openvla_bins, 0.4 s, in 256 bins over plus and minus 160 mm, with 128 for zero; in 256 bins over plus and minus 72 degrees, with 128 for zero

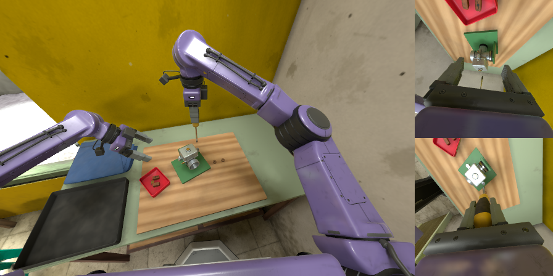R -45 -80 510, 0 67 74, 0 -74 67, 30. L -240 44 558, 63 42 66, -21 -72 66, 85. Base. Camera 641, 0 -67 -74

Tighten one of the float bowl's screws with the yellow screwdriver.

128 133 132 128 128 128 0 128 128 128 128 128 128 231 128 128 128
